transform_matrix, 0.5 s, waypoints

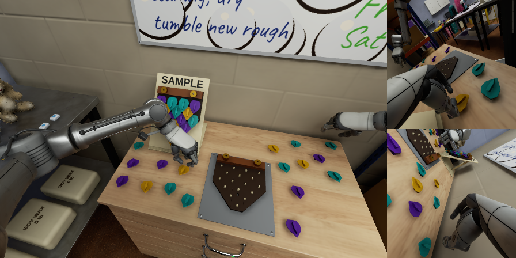R 717 -491 100, 46 -6 -88, 29 95 9, 29, tips 13 19 134, 16 82 136, 7 47 80, -11 44 71. L 553 77 47, -7 -3 -100, 31 95 -5, 5, tips 17 -35 122, 19 -66 124, 7 -47 80, -11 -44 71. Base. Camera 139 6 631, 72 7 -69, 9 -100 0
right matrix: -0.838 0.288 0.464 0.717 0.295 0.954 -0.059 -0.491 -0.460 0.087 -0.884 0.100; gripper: 0.029; thumb: 0.013 0.019 0.134; index: 0.016 0.082 0.136; middle: 0.007 0.047 0.080; ring: -0.011 0.044 0.071
left matrix: -0.949 0.306 -0.071 0.553 0.309 0.951 -0.032 0.077 0.058 -0.053 -0.997 0.047; gripper: 0.005; thumb: 0.017 -0.035 0.122; index: 0.019 -0.066 0.124; middle: 0.007 -0.047 0.080; ring: -0.011 -0.044 0.071
base: 0.000 0.000 0.000

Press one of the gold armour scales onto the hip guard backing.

right matrix: -0.845 0.194 0.499 0.726 0.200 0.979 -0.042 -0.528 -0.496 0.064 -0.866 0.081; thumb: 0.014 0.019 0.134; middle: 0.006 0.047 0.079; ring: -0.011 0.043 0.071
left matrix: -0.950 0.306 -0.070 0.553 0.308 0.951 -0.032 0.077 0.057 -0.052 -0.997 0.048; middle: 0.007 -0.047 0.081
